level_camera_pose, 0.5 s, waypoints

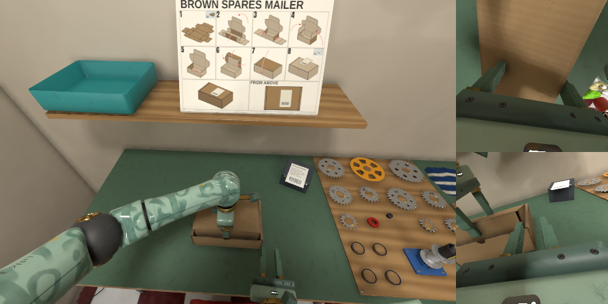R 127 626 188, 10 9 99, 99 4 -10, 30. L -2 630 297, 2 100 6, -7 6 -100, 92. Base. Head -6 45. Camera 736, 0 71 70, 100 0 0
R532657297510509599599504490030 L499658324502600506493506400092 B500500500 E500500

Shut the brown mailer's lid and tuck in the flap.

L499660321502600499493499400110
